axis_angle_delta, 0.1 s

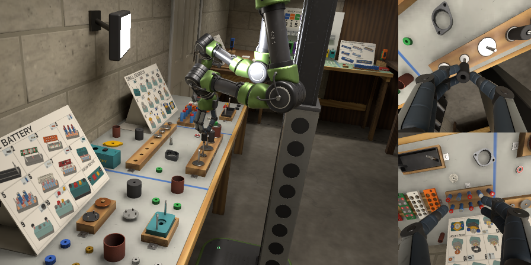R 364 -420 209, 0 0 -100, 5 100 0, 60, tips 0 -39 145, 12 38 147, -12 38 147. L 238 85 147, 1 0 -100, -54 -84 -1, 14, tips 0 16 145, 12 -17 147, -12 -15 147. Base. Camera -20 1389 648, 20 -91 -36, -97 -24 8

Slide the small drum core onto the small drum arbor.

right rotation: -0.77 -0.64 0.01 0.1; gripper: 6.0; thumb: 0.0 0.1 0.0; index: 0.0 0.0 0.0; middle: 0.0 0.0 0.0
left position: 0.0 -0.1 -1.0; rotation: -0.31 -0.95 0.03 1.0; gripper: 0.0; thumb: 0.0 -1.3 -0.5; index: 0.0 1.2 -0.4; middle: 0.0 0.9 -0.3
base: 0.0 0.0 0.0
